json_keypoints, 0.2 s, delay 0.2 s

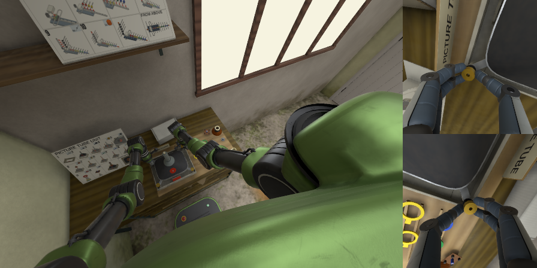R 580 -99 882, 20 11 -97, 82 52 23, 15, tips 0 -18 146, 12 15 147, -12 13 147. L 579 152 882, 23 4 -97, -96 -19 -23, 15, tips 0 17 145, 12 -16 146, -12 -14 146. Base. Camera 97 -30 1820, 47 -23 -85, -43 -90 0
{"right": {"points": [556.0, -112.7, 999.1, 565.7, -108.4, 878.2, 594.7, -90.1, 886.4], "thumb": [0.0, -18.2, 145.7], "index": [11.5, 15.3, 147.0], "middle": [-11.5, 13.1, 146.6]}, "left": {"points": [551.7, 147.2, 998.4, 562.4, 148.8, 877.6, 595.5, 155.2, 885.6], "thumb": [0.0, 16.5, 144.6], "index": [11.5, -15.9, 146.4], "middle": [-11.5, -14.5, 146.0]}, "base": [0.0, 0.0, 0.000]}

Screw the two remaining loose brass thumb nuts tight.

{"right": {"points": [553.8, -84.0, 998.9, 569.3, -90.6, 879.7, 587.7, -98.4, 884.3], "thumb": [0.0, -8.6, 142.6], "index": [11.5, 9.5, 144.6], "middle": [-11.5, 8.1, 144.8]}, "left": {"points": [560.8, 172.1, 998.6, 573.2, 160.7, 879.3, 587.4, 146.6, 883.9], "thumb": [0.0, 11.4, 142.7], "index": [11.5, -10.2, 144.6], "middle": [-11.5, -8.6, 144.1]}, "base": [0.2, 0.0, 0.000]}
